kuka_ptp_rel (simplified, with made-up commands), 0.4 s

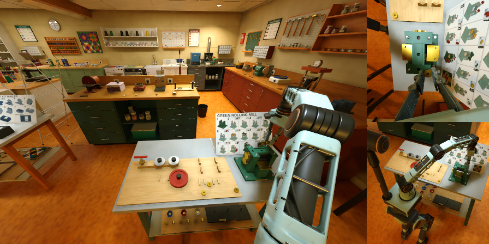R joints 31 48 6 52 -4 81 -143, 594 -306 210, 1 0 -100, 90 44 1, 22. Torso joints 341. Base. Camera 9 143 678, 84 8 -54, 9 -100 0

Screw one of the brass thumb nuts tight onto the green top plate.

PTP_REL {A1 0.08, A2 0.21, A3 0.03, A4 1.64, A5 -0.06, A6 -1.83, A7 0.07}
GRIP(14.8)
